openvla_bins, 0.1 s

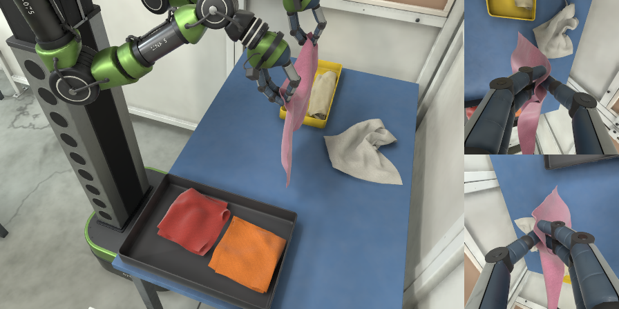R 114 -129 822, 36 68 63, -85 -4 53, 0, tips 0 -6 145, 12 3 146, -12 4 148. L 205 -297 968, 33 74 59, 88 -1 -48, 0, tips 0 5 146, 12 -2 147, -12 -3 147. Base. Camera 892, 0 -66 -75

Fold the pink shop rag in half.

128 128 128 128 128 128 1 128 128 128 128 128 128 128 128 128 128 128 128 128 128 128 0 128 128 128 128 128 128 128 128 128 128 128 128
